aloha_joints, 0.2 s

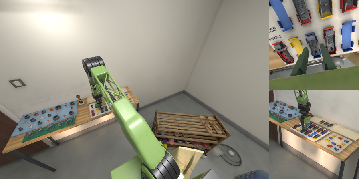R joints -13 60 97 0 22 -166, 884 187 33, 1 0 -100, -2 -100 0, 36. Torso joints 816. Base. Camera 17 156 930, 71 -36 -61, -45 -89 0
[-0.224, 1.048, 1.694, -0.005, 0.391, -2.890, 0.35, 0.816, 0.000, 0.000, 0.000]

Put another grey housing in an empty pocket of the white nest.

[-0.211, 1.040, 1.655, 0.007, 0.445, -2.731, 0.41, 0.815, 0.000, 0.000, 0.000]
